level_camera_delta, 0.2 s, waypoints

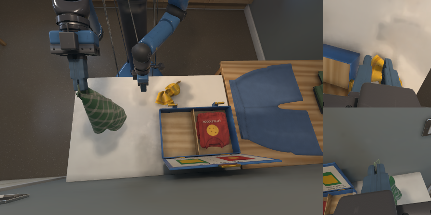R -173 381 179, 6 47 -88, -100 1 -7, 3. L -37 769 362, 1 98 -21, -7 21 98, 20. Base. Camera 947, 7 95 31, 100 -7 0

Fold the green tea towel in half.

R501500504500488499497 L512495492501495512500 B500500500
